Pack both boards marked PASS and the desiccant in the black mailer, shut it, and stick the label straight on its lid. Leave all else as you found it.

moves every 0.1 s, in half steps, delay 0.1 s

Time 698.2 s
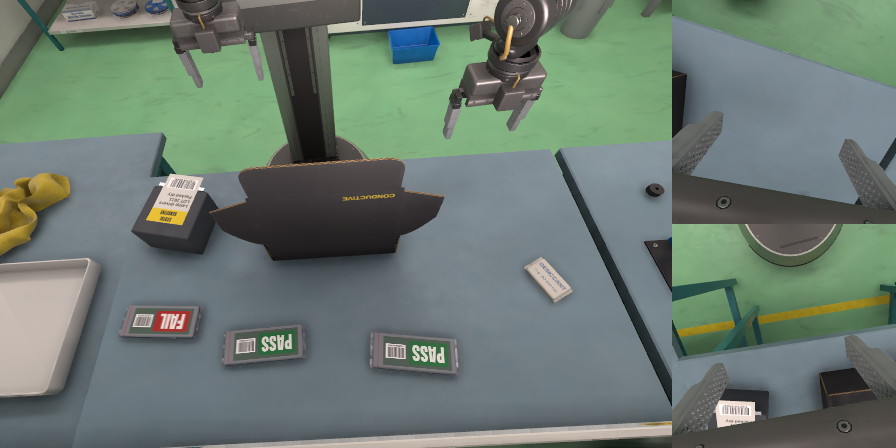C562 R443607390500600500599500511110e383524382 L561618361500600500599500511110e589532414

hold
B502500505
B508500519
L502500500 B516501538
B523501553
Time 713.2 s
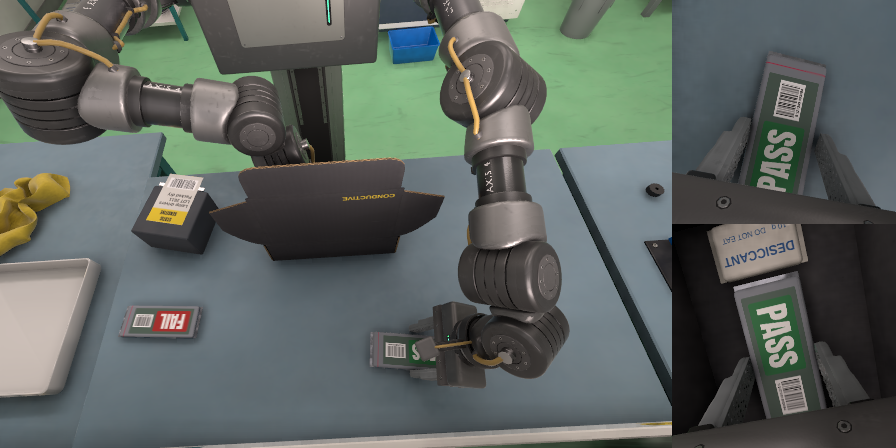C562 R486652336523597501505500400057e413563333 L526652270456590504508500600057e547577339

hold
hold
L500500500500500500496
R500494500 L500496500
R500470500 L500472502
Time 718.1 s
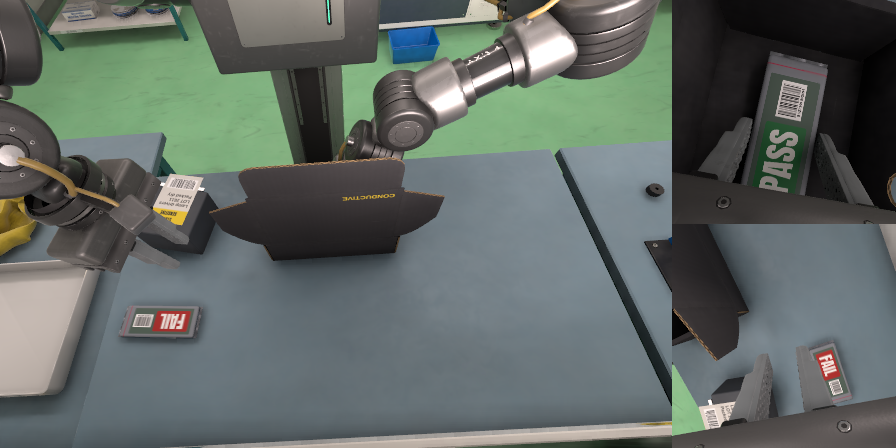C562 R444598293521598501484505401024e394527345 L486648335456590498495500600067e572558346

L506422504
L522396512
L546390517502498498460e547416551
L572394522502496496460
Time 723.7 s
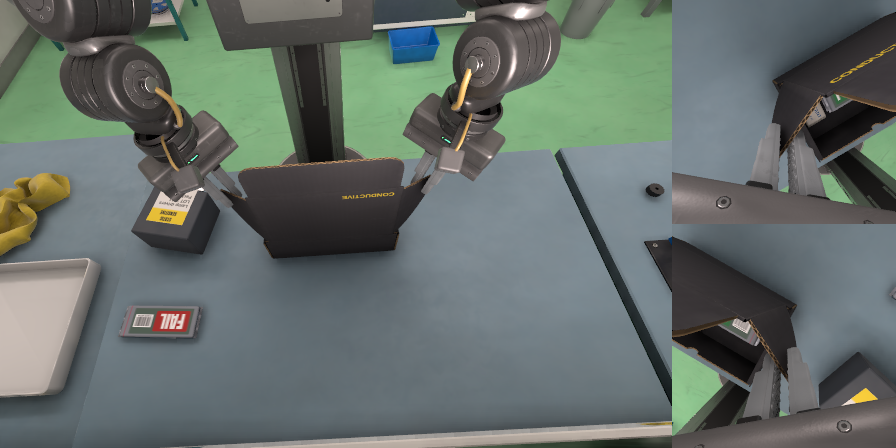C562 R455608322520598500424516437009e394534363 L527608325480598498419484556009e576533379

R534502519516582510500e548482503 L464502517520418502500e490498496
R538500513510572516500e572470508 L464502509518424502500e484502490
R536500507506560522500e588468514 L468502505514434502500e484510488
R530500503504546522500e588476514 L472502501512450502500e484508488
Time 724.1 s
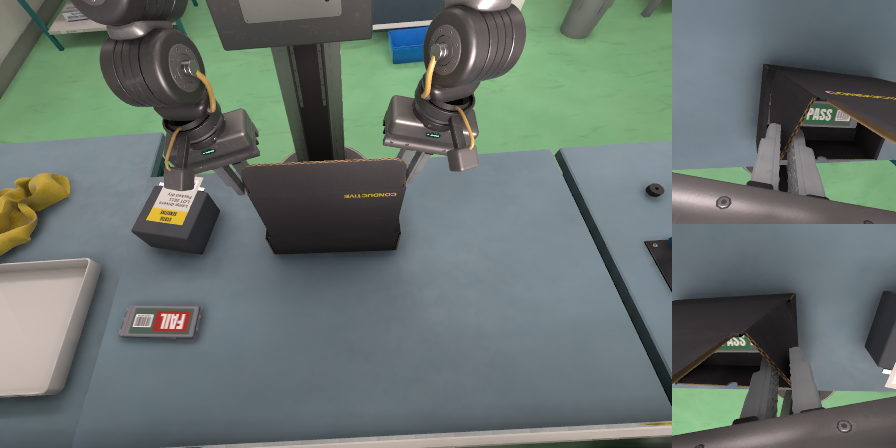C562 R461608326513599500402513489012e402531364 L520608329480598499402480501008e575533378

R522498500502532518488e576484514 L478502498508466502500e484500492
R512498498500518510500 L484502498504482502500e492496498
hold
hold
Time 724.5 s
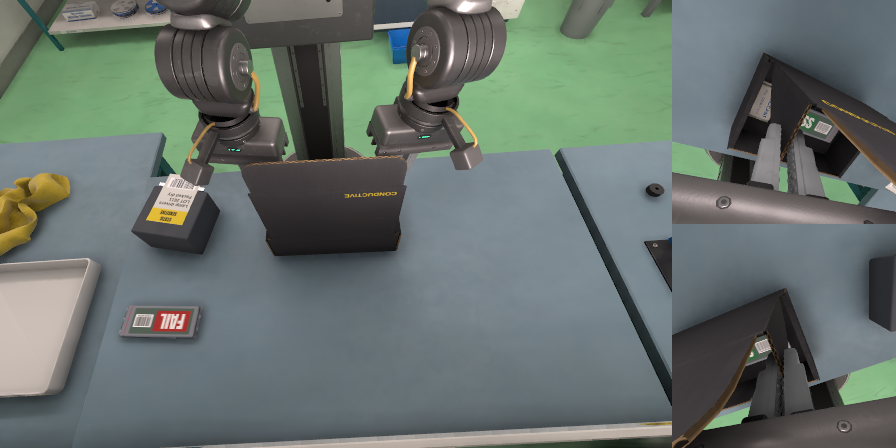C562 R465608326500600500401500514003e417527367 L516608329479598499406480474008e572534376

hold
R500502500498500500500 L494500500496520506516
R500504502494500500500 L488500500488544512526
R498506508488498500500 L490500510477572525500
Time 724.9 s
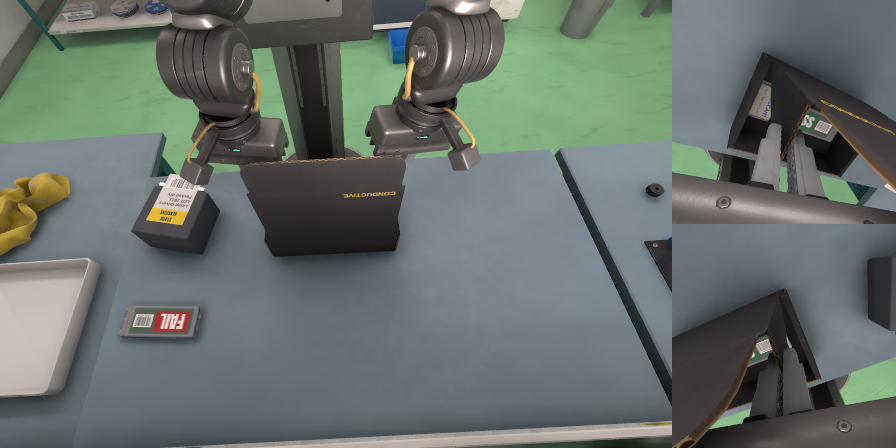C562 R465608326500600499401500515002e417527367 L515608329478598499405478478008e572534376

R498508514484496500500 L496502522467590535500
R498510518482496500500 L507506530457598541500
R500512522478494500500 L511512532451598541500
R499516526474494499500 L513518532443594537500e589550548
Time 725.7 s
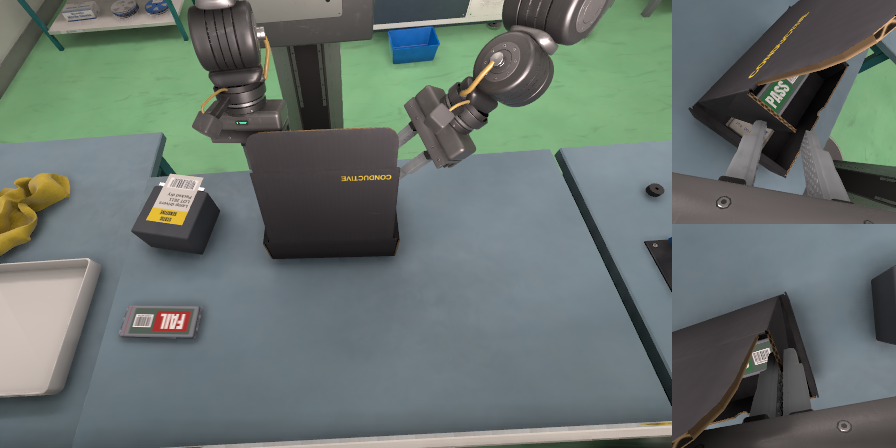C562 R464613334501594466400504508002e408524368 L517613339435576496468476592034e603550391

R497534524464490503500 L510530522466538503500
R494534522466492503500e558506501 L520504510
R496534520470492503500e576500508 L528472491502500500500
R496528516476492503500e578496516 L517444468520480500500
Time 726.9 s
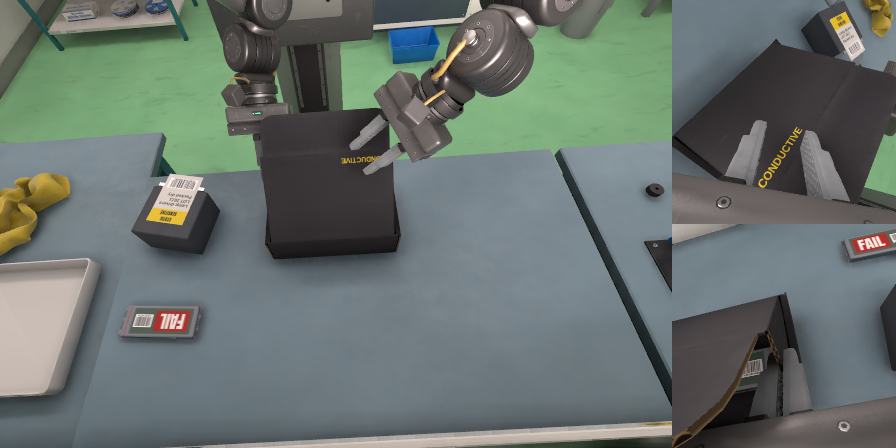C562 R463624341503571430400501496002e432525372 L505603335434575498455463581034e593546384

R498504498504500500516 L482518522508490500500
L496514514
hold
L500500500500500500500
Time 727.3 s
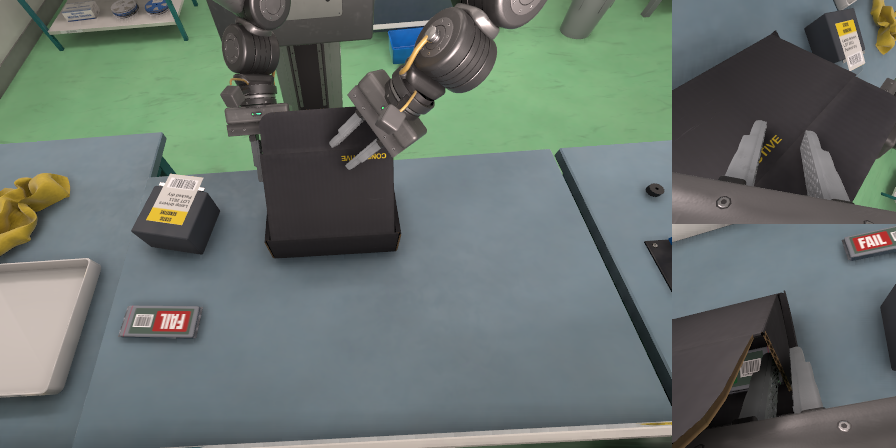C562 R463624341504572430400501496018e431525371 L497606340436577497443455568034e592547382

R498496504
R498484516
R495472526500502498516
R480474522500500494500
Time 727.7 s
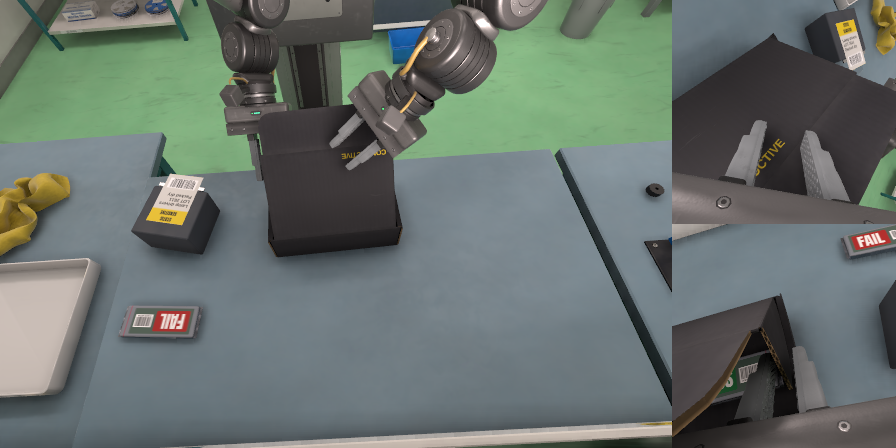C562 R462623342503572431400501496018e430524372 L497606340436577497443455568034e592547382

R462486511500500488500
R446500493503500474500e393504476
R440510483507500460500e333526466
R438512479507500454500e277560465
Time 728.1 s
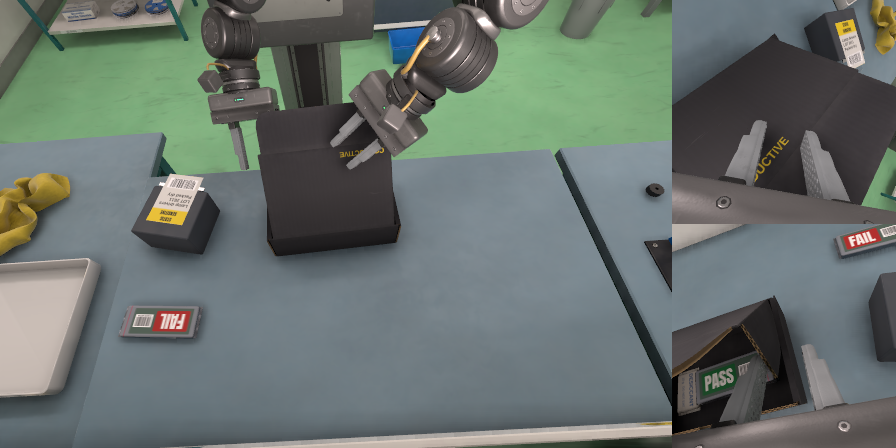C562 R456620345511572431401511496034e420521371 L498606340435576497443455568034e592547382

R444512479509500452500e248596485
R454510481511500452500
R460508481513500452500
R464506481517498448500
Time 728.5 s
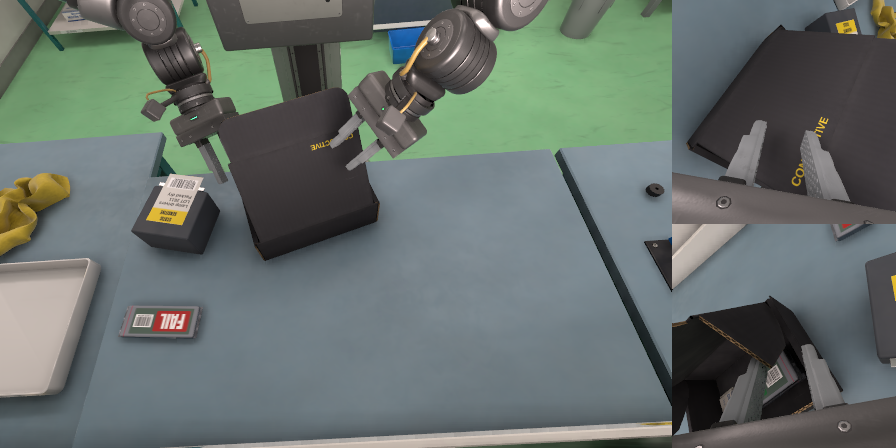C562 R445622341535569436410544499034e372538368 L497606340436577497443455568034e592547382

R466498479525496435500
R478482484530492427500e368610609
R500464494534490427500
R530444511541488431500
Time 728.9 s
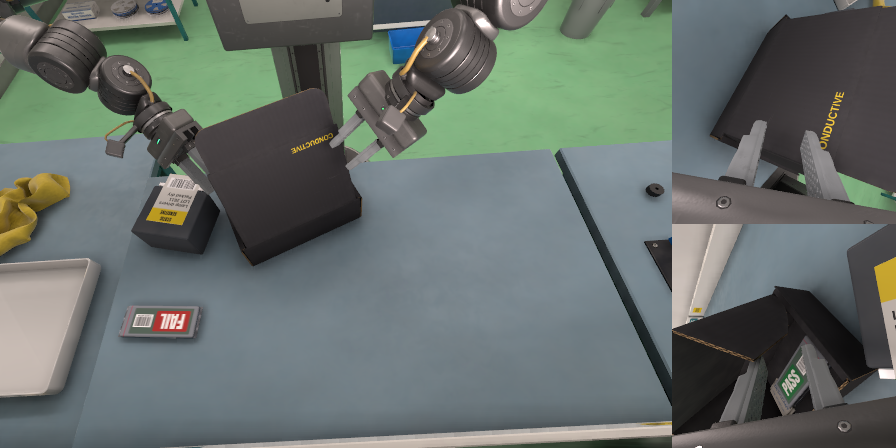C562 R439622338563558449436576508034e335566387 L497606340436577497443455568034e592547382

R557428527547484433500
R565422537551480435500
R555428541553476439500
R537440537555472445500e508530488
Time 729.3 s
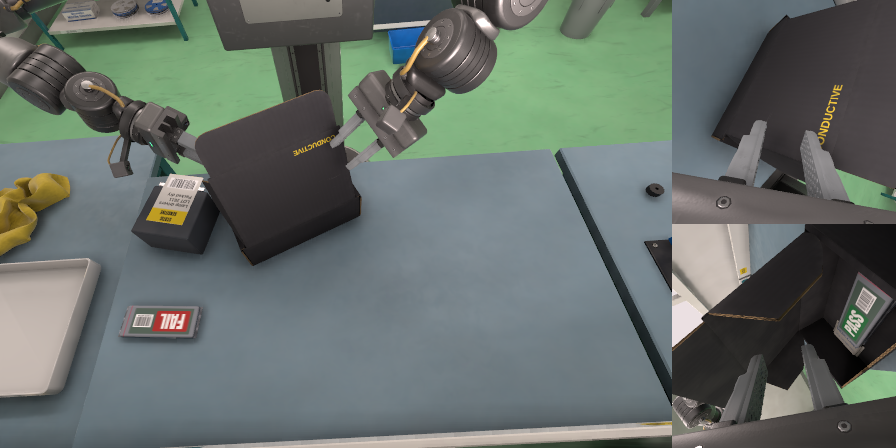C562 R448609342590534472475591532034e331573391 L497606340436576497443455568034e592547382

R521456532553470453500e512534486
R515470524545472463500e518536482
R512484514531480473500e514528484
R512494508518488486500e514520486
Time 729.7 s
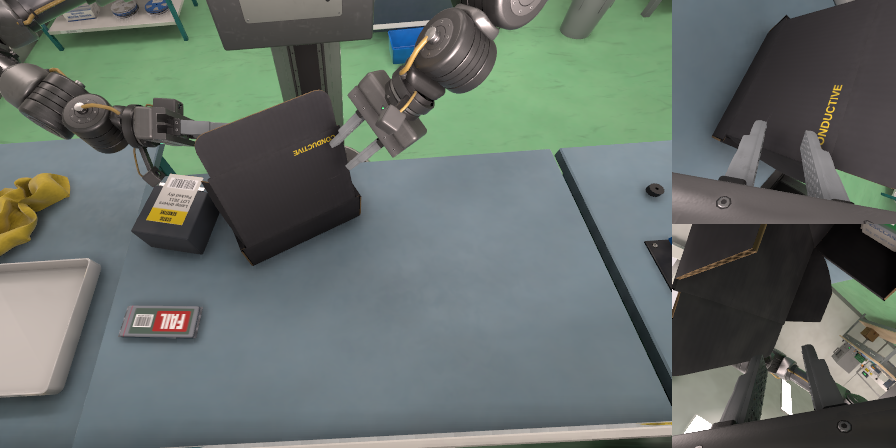C562 R454599349600507499495578562034e333579388 L497606340436577497443455568034e592547382

hold
R502498502502498498500
hold
R500500500
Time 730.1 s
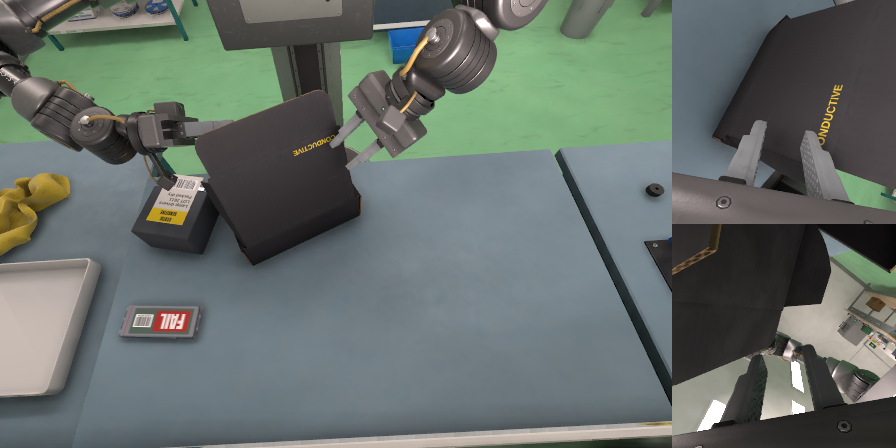C562 R455598350600500505497573568034e335582387 L497606340436577497443455568034e592547382

R500502500500500504494 L504502500500498498466
R498514502504500516500 L522510502500490488500
R496528506511498532500 L544520505498478478500
R494544510519496552500 L564542517495464464500
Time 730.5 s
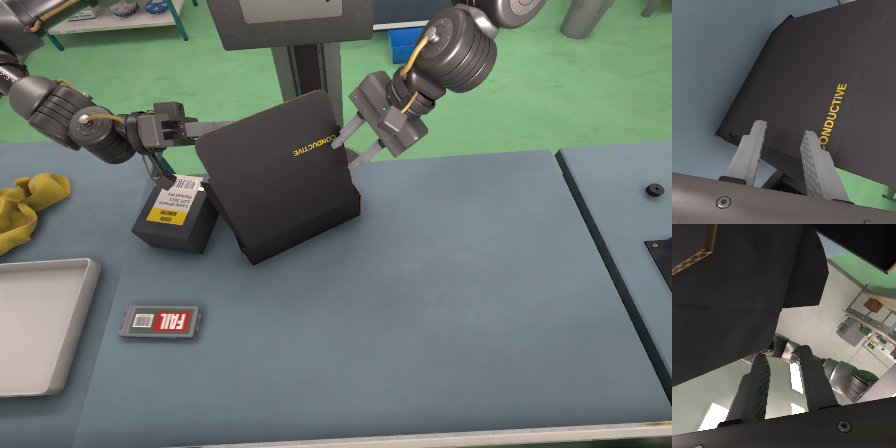C562 R455599350600504505494572569028e335580387 L499607340438579495440456567028e592546383

R492556514523496566500 L577562528493454456500
R490566514526500575500e537408465 L575572540489450452500
R488572514524504578500e559406455 L565568547487452456500
R484568510522506580500e575406448 L549550543487462466500
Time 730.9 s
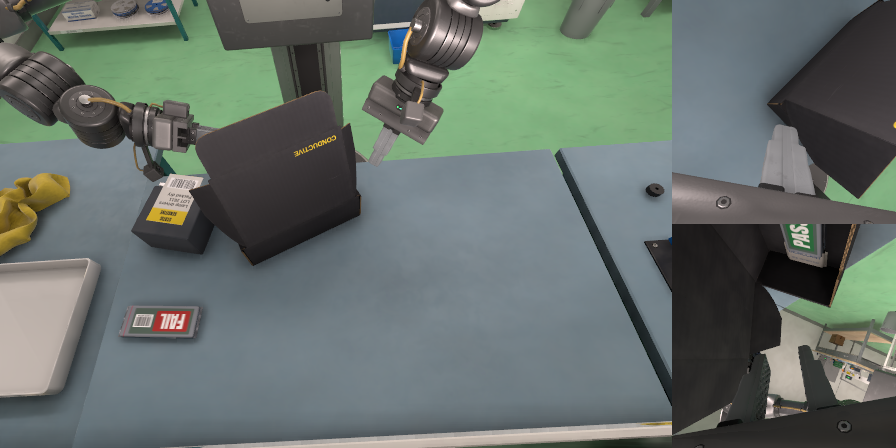C562 R454610353589544511465551579028e339566382 L513619346467592477413481545000e592541385

R480564508520508580500e595412444 L535528533489472476500
R480560504516512576500e607420446 L518512518
R482554500511512568500e613434452
R488548500507510552500 L502502502500500498500
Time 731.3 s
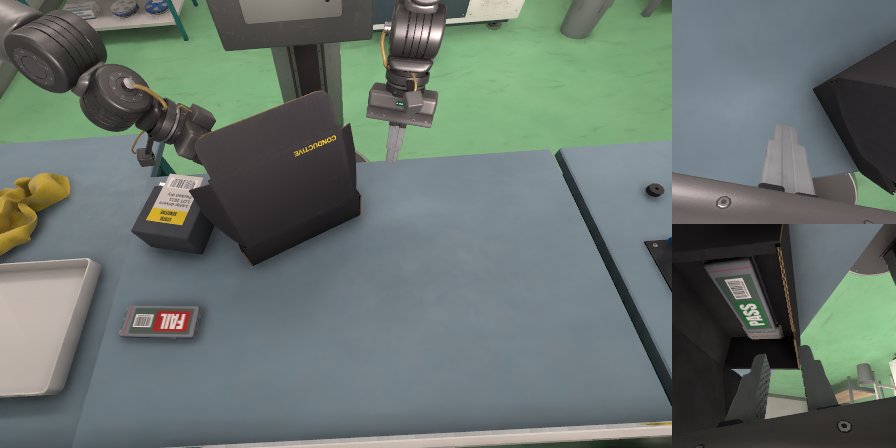C562 R450622354559579515452520585028e357549372 L521626352489593465404499527000e583536381

R496538502503506534500
R498522502500502516500
hold
R500502502500500500500
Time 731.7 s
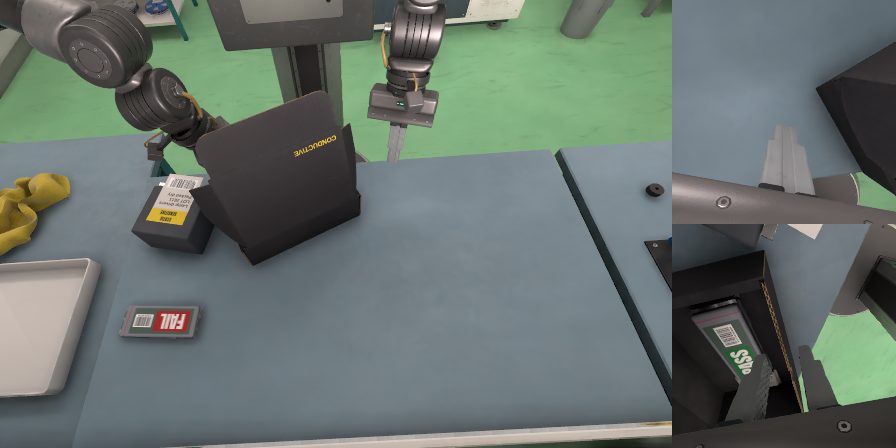C562 R448631354530594516454500589028e372543366 L521626353491593465404500527000e583536381

hold
hold
hold
R504514502
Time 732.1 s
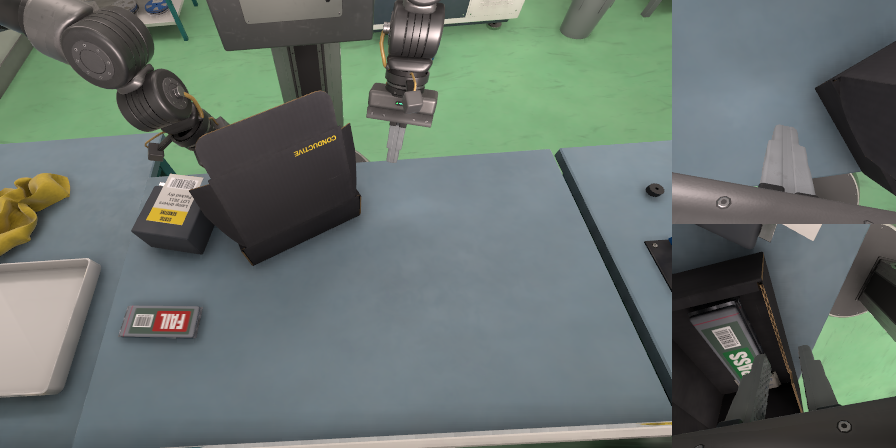C562 R448632354530594516454500589028e372543366 L521626353491593465404500527000e583536381

R508528504500500500494
R512536506
R512536506500500500486
R508528504
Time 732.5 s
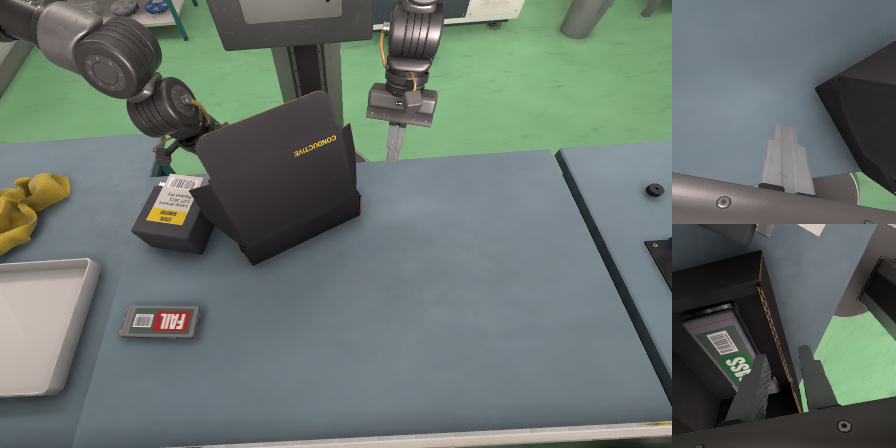C562 R449636355530594516454500589026e373547364 L521626353491593465404500527000e583536381

R504518504
R502506502
hold
hold
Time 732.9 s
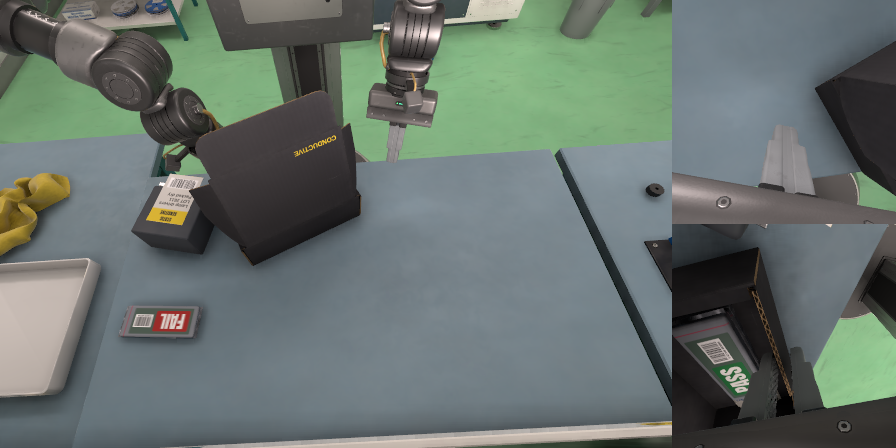C562 R451641356530594516454500589014e375550363 L521626353491593465404500527000e583536381

R500500500500500500486
hold
hold
hold
R504500500500502500500
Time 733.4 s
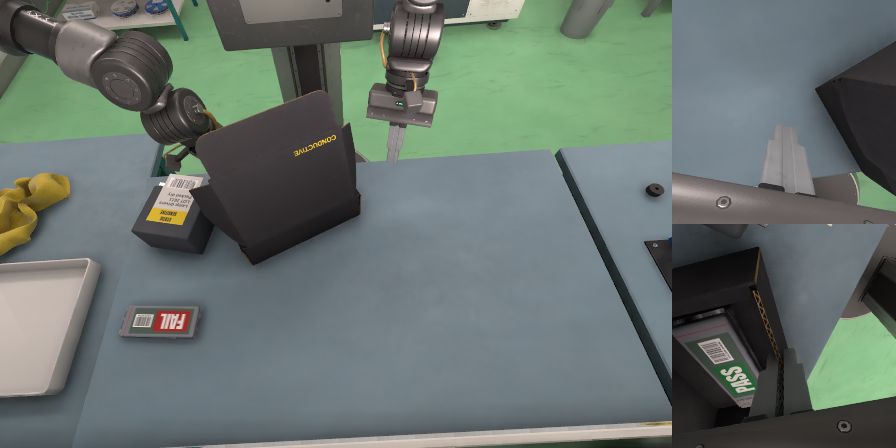C562 R451641356530594516454500589003e375550363 L521626353491593465404500527000e583536381

R510500502500504500500
R522498502500508500500
R532498499500514500500
R544500497500520500500
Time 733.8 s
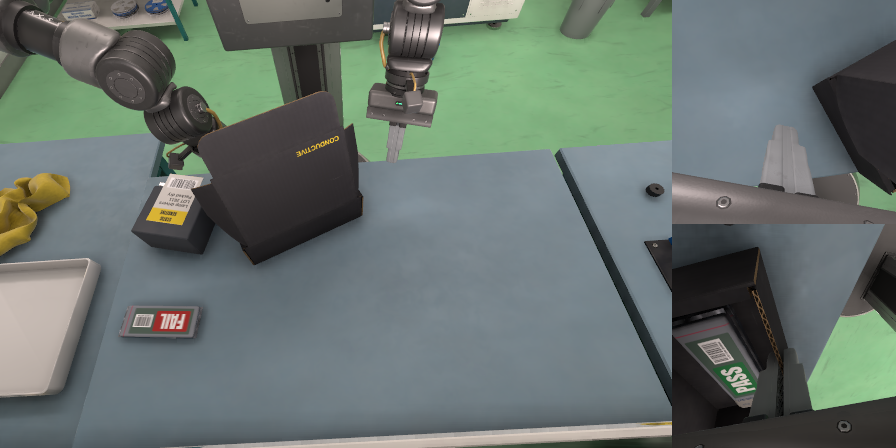C562 R453641356531594515457500590002e376550362 L521626353491593465404500527000e583536381

R556500497500524500500e540498487
R564498497500526500500
R568498497500528500500
R568500495500528500500
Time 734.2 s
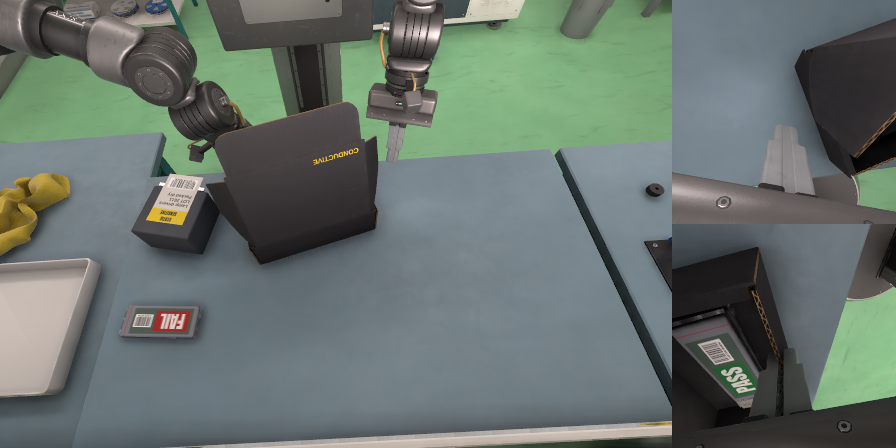C562 R464641355533594510472500596002e385550359 L521626353491593465404500527000e583536381

R564500495500526498500
R552500495500522498500
R540498495500516500500
R524498497500510500500
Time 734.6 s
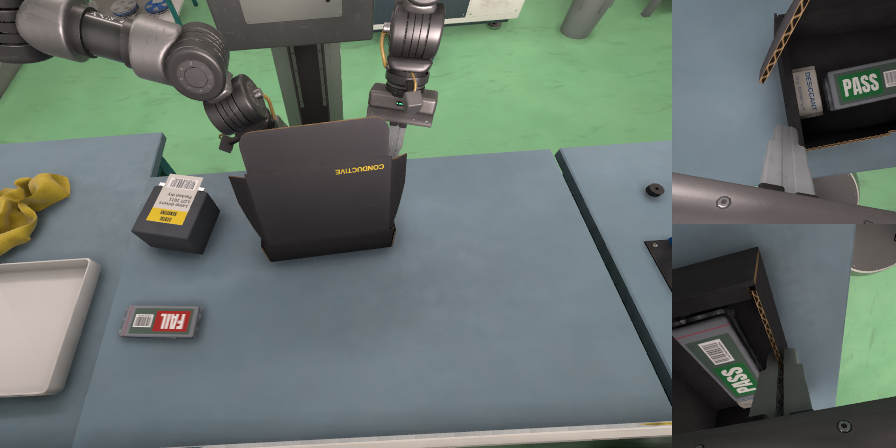C562 R477641354534594503491500600002e396552357 L521626353491593465404500527000e583536381

hold
hold
hold
hold
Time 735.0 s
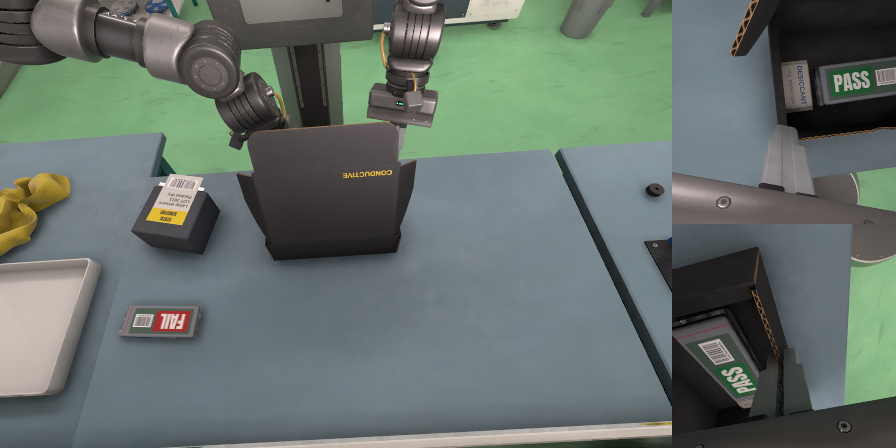C562 R480641354534594502496499600002e398552357 L521626353491593465404500527000e583536381

L478508496
L456518491e449504469
L448534485e441514461
L454548479e451532461
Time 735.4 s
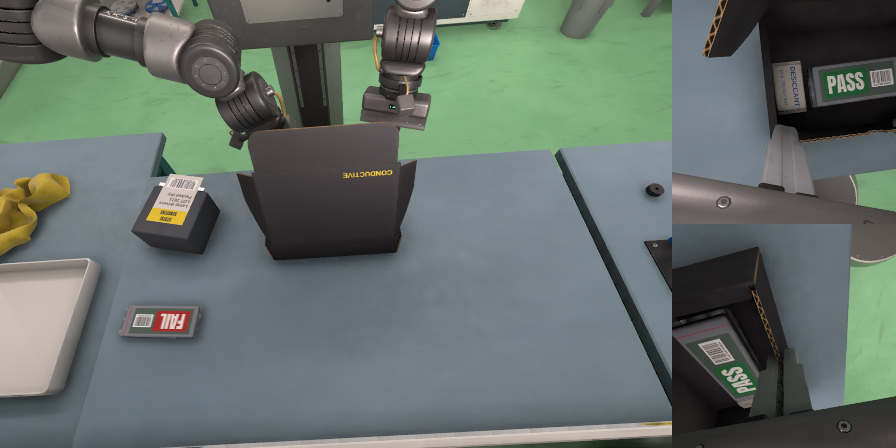C562 R480640354534594502496500600002e398552357 L517628352491593465404500527000e578537378

L471564473e467550465
L489572466
L501568468
L505558472
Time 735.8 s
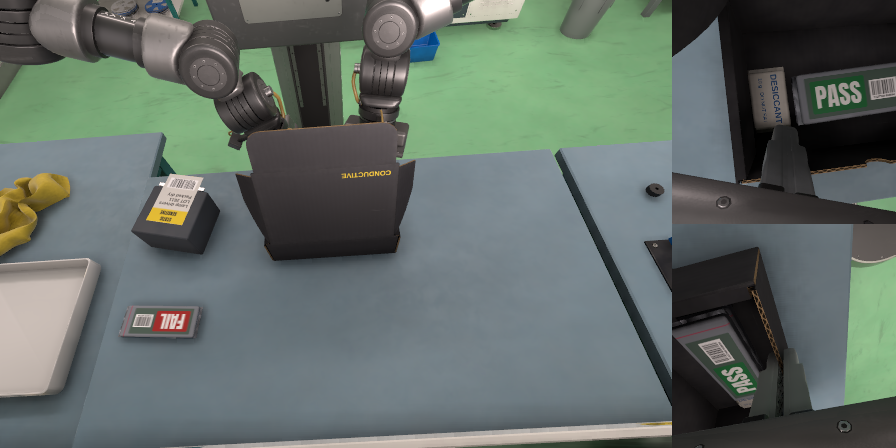C562 R480641354534594502496500600002e398552357 L510640346491593466404500527000e570546370

L504540482
L502524490
L502512496
R500500502 L500508500
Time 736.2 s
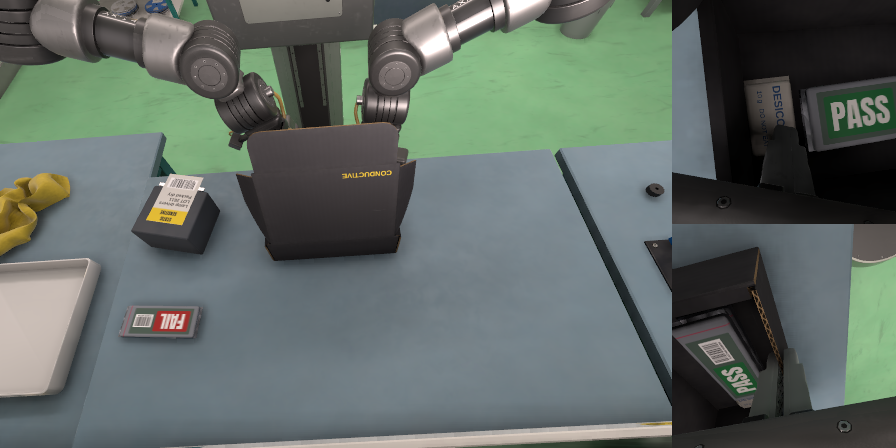C562 R480641354534594502495500600002e398552356 L511649342491593465404500527000e570554368

L498504500
L496504500
L492504500
L488504500
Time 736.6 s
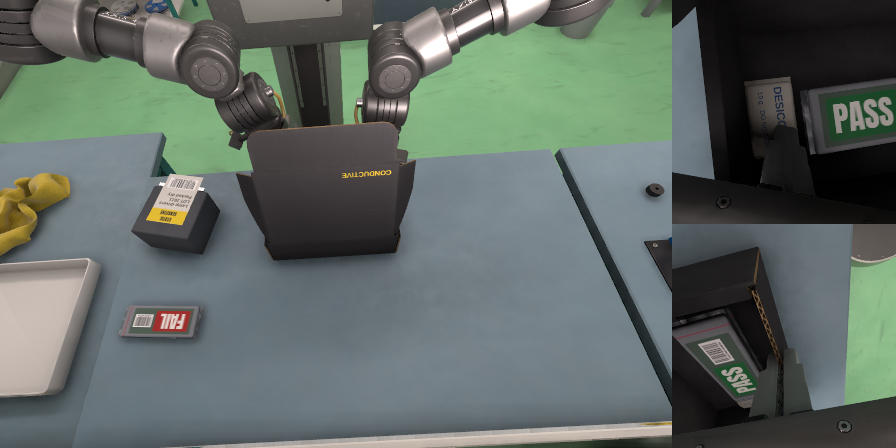C562 R480641354534594502496500600002e398552356 L511650342491593465404501527000e570555368

L488504500
L490504500
hold
L496504500
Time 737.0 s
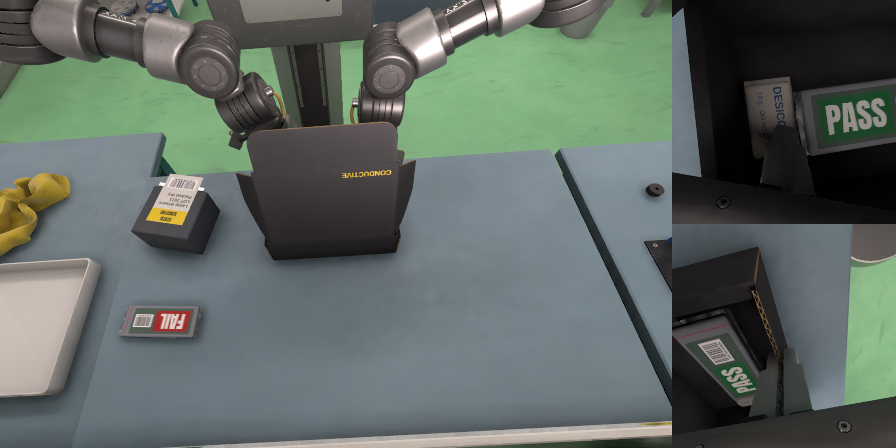C562 R480641354534594502496500600002e398552356 L509650341491593465404501527000e568555367

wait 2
R500498500500500500522 L498496502
R498494500 L500486506
R490474498 L502464512
R482452498498498500514e478460512 L504446520e508450516
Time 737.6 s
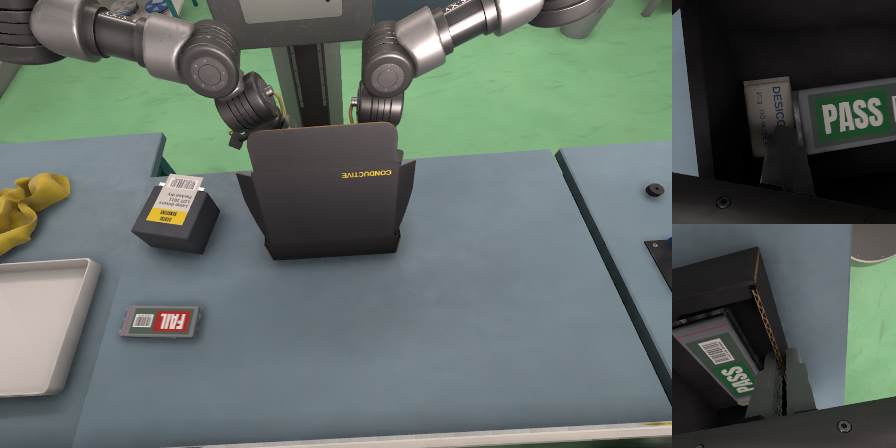C562 R480641354534594502496500600006e398552357 L509650342491593465404501527000e568554367

R476440499494488502500e478446518 L505428530
R472442495488478504500 L507422534500498502510
R472452487478460508500 L511434528502488512507
R474464483470444513500 L516452516505476524500
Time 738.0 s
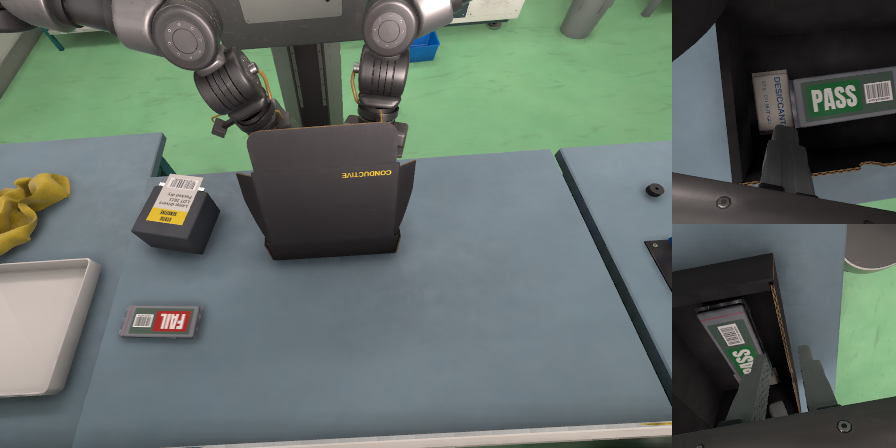C562 R475629353533594500488504599028e394543360 L510635347490593465404500527000e571542372

R476470479466434517500 L524470505511462538500
R475470477466430519500e517446524 L528480499515452552500
R471460475468428523500 L532488497519446558500
R467448475471428525500 L534492493523446560500
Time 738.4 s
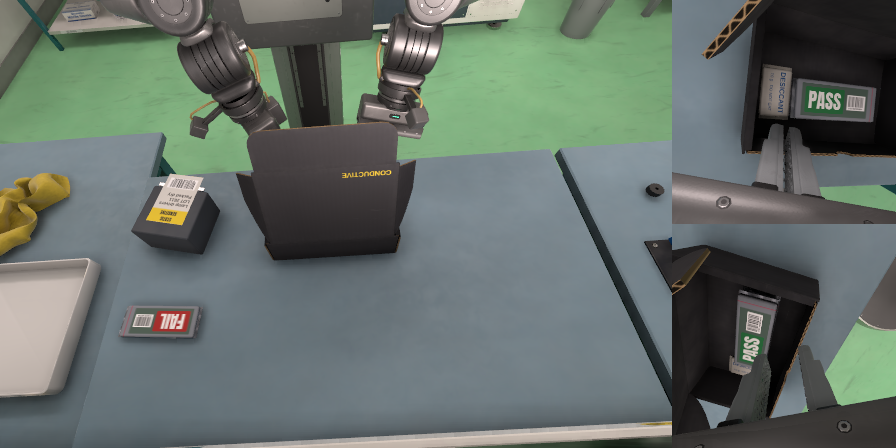C562 R469622349525596491445521581028e395532364 L514628349475591467403474501004e588544381

R465436473471428525500 L538492489529446559500e606564580
R469434473473430527500 L540492485535448559500e592558582
R473444475477428529500 L545486475539450559500
R481458476479428532500 L551478465543452557500
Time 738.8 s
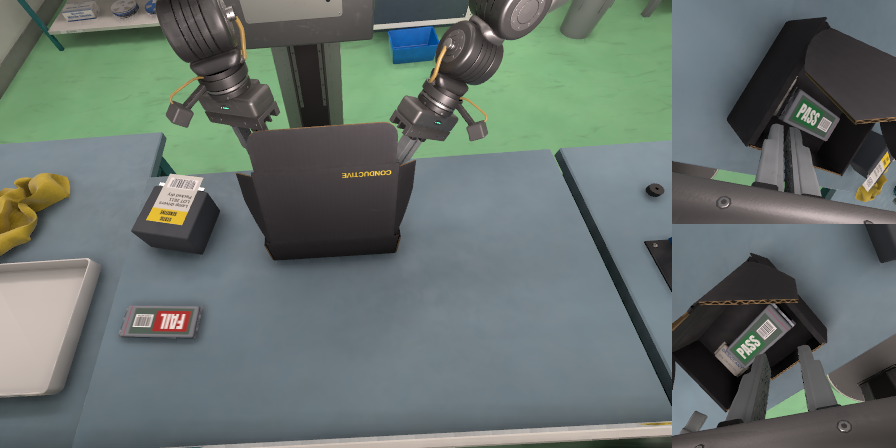C562 R463610343515597481410521538028e397519372 L522626347450581470430442458004e610557397

R487474476481430532500e535462527 L541472459547456555500
R489484476483436530500e537470523 L527466455551460555500
R492498478489450524500 L511466460553464553500
R494512482492468516500 L499468466551468549500
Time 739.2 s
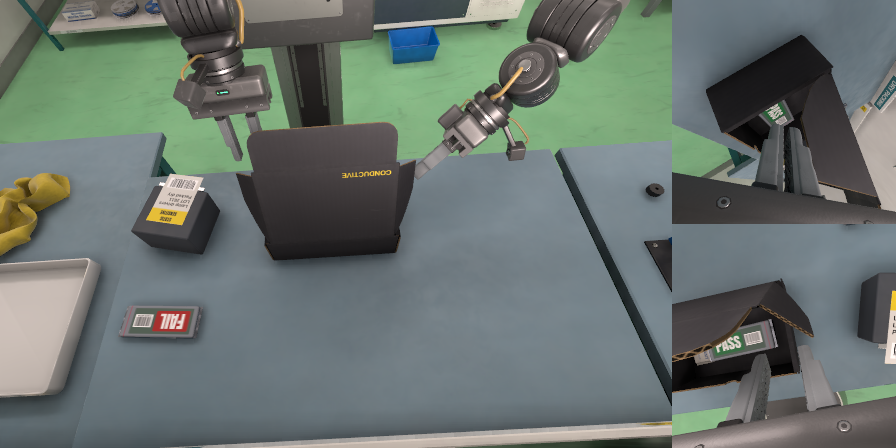C562 R460603338504596472401501488028e403511378 L530621339429566475475443422004e618565407

R498528484496484508500 L489476474541478537500
R500538486498494502494 L482484482529486523500
R500540488 L474492495516494512500
R500536490500504500486 L472498503
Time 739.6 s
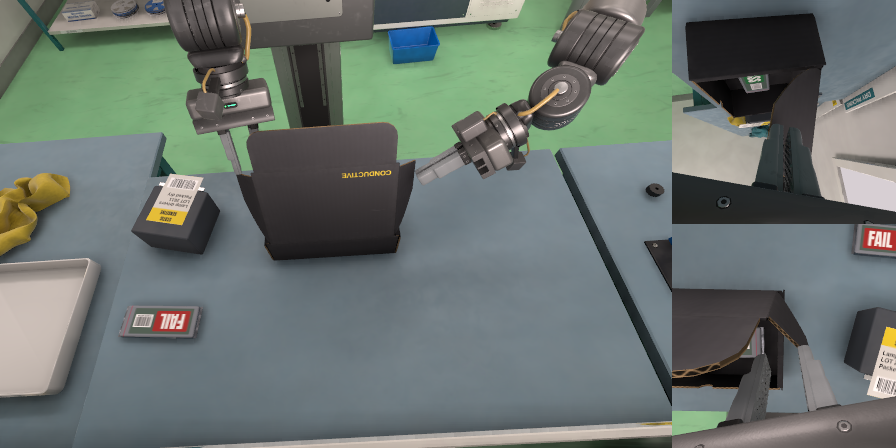C562 R459608335502595469404493472028e406513376 L529615334417551479503466406004e618570405

R510532494502520494500 L472502507
R522532496504536488484 L470506503
R528532495506544482500 L466508499
R530532497508544480500e514524484 L464508497
